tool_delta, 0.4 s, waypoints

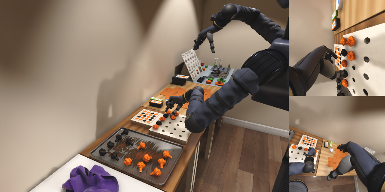R 331 197 1119, 0 100 0, -66 0 75, 96, tips 15 -12 123, 21 106 124, 4 106 125, -13 107 122, -28 104 102. L 157 586 1106, -63 73 -27, 38 -2 -92, 31, tips 15 -15 125, 15 -78 125, 7 -43 73, -10 -41 65, -22 -39 58. Base. Camera 673, 0 40 92, 100 -1 0

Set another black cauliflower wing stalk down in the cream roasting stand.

R501500500500500500500 L385508587508496507501t500499500i500500500m500500500r500500501l500500502 B500500500
